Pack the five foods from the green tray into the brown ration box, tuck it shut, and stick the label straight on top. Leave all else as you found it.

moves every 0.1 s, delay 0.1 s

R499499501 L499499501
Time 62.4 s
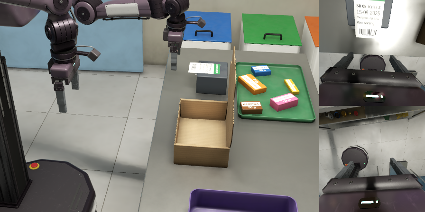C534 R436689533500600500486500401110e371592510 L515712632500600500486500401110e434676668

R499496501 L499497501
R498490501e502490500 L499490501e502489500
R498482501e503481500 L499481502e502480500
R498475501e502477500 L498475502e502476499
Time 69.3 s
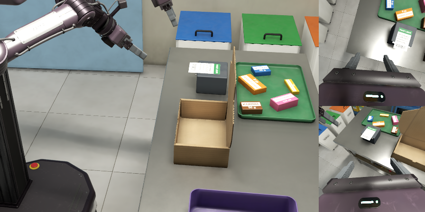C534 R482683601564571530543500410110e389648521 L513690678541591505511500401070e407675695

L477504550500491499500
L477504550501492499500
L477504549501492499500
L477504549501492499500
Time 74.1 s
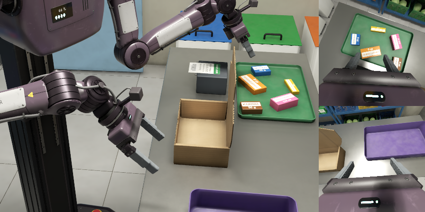C534 R500683467570571492488500401110e378648449 L581699629549587507515499401070e478677585

hold
hold
hold
hold
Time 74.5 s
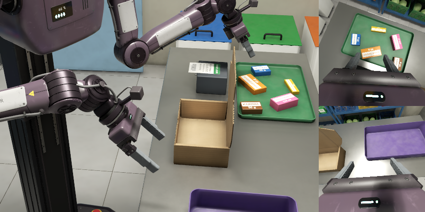C534 R500683466570571492488500401110e379648449 L581699629549587507515499401070e478677585

L499500501500501500500
L501504501501508502500
L503508500502515503500
L504511500503521504500
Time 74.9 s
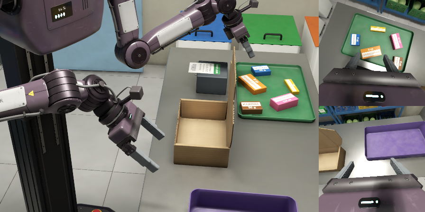C534 R500683467570571492488500401110e379648449 L581700629548588504506501400070e482676583

L504514500503525506503
L504515500503527506500
L504515501503527506500
L503515502504527506500
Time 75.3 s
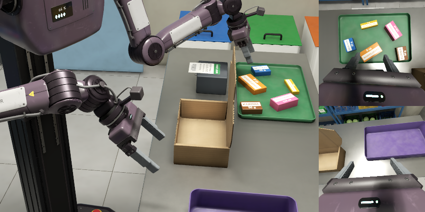C534 R500683467570571492488500401110e379648449 L584707629539592491468504405072e494673584

L503515501504527506500
L503515501503526506500
L504514501503526506500
L503514501504527505500
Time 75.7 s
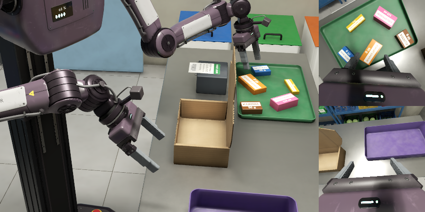C534 R500683467570571492488500401110e379648449 L586714629524595482432504427073e502669592

L503514502504526505503
L502511502503521505500
L500507502502515503500
L499503501501507501500
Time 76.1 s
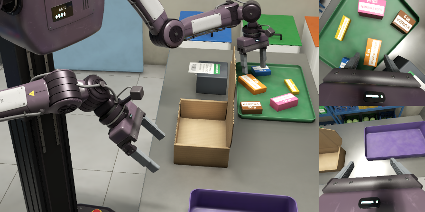C534 R500683467570571492488500401110e379648449 L588720630511598481412501453073e506667600

L499499500500502500500
L498498499
hold
hold
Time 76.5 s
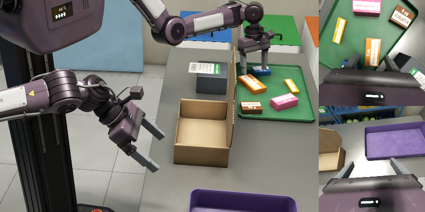C534 R500683467570571492488500401110e379648449 L588721630508598481408500460076e507666602

hold
hold
hold
L498498500
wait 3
L498514499
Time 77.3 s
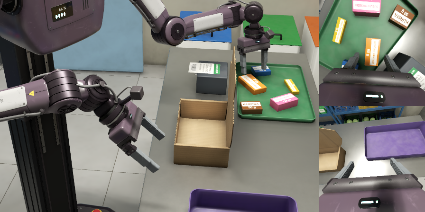C534 R500683467570571492488500401110e379648449 L588721630509598481409500460076e507666601

L498529499
L498529500
L499522501
L498516500
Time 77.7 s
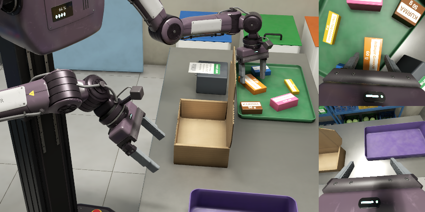C534 R500683467570571492488500401110e379648449 L588732630508598481409500460076e505666606

L498508500
L499502500
L499500500
hold
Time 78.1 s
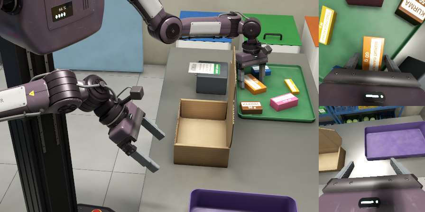C534 R500683467570571492488500401110e379648449 L588736630508598481409500460076e504666608

L498499500500500500475
hold
hold
L499498500
hold
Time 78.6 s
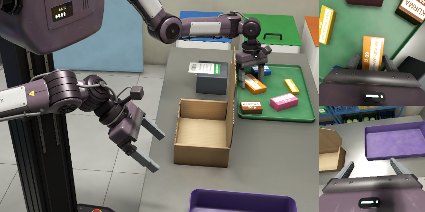C534 R500683467570571492488500401110e379648449 L587736630508598481409500460062e504666608

L499498500500500500494
hold
hold
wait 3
Le499503492
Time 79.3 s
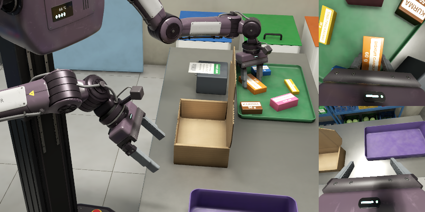C534 R500683467570571492488500401110e379648449 L587736630508598481409500460053e504666608

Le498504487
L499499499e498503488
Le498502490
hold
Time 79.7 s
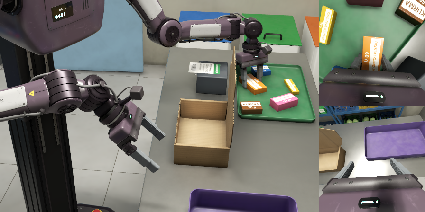C534 R500683467570571492488500401110e379648449 L588736630508598480409500460053e504668604

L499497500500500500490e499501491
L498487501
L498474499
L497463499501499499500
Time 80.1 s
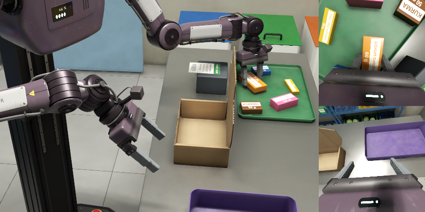C534 R500683467570571492488500401110e379648449 L587732630508598481409500460053e503668600

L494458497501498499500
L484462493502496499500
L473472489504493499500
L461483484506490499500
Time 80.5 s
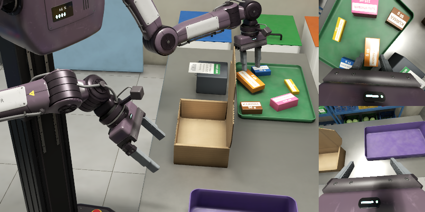C534 R500683467570571492488500401110e379648449 L581715627512598486412504453043e497672591

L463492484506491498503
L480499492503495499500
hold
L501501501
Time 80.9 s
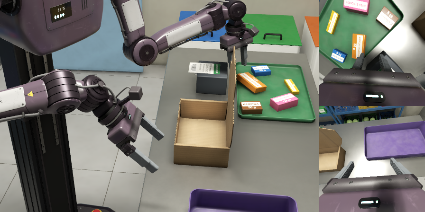C534 R499683466570571492488500401110e379648449 L571713623514599492416508446046e485676587

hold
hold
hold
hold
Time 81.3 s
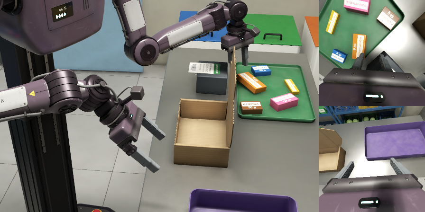C534 R500683467570571492488500401110e379648449 L572713623514599492416508446046e485676587

hold
L511504505498501503509
L523509509496501506522
L530512512496501508500
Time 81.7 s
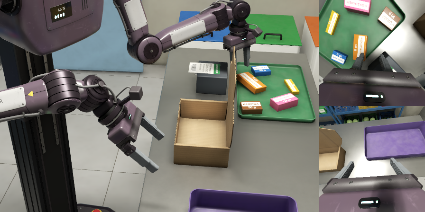C534 R500683466570571492488500401110e379648449 L575714624511599490415504447046e488675589

L530515513496502508525
L520520510496501506500
L509525506498501503500
L500527503499501501500
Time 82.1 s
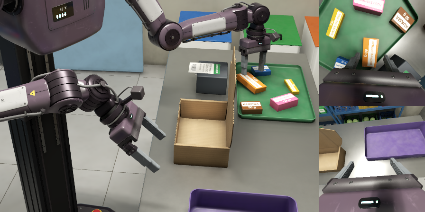C534 R500683467570571492488500401110e379648449 L587724629499599483414491449071e505667600

L496526501500500500500
L496520500
L497512500
L498505500
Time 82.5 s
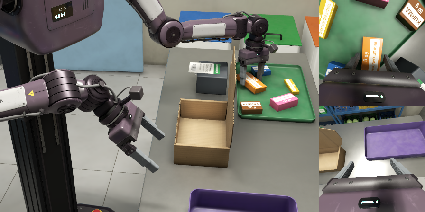C534 R500683467570571492488500401110e379648449 L586734630499599483414490449071e505667602

hold
hold
L499498500500500500479
hold
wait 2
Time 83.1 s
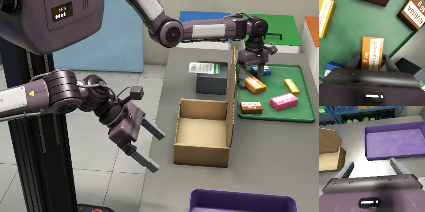C534 R500683467570571492488500401110e379648449 L586734630499599483414490449071e505667602

hold
hold
hold
L498499499500500499495
hold
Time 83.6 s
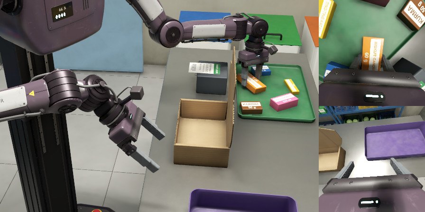C534 R500683467570571492488500401110e379648449 L586734630499599483414490449054e505667602

L498499500500500500500
L499499500
hold
L499497500500500500490
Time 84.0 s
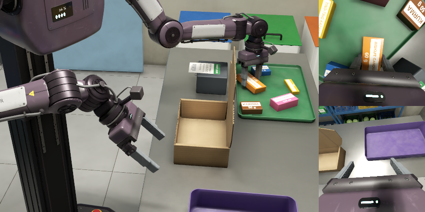C534 R500683467570571492488500401110e379648449 L586734629499599483414490449053e505667602

L499485500
L499472500
L496462499500499499500
L492458497501498499500
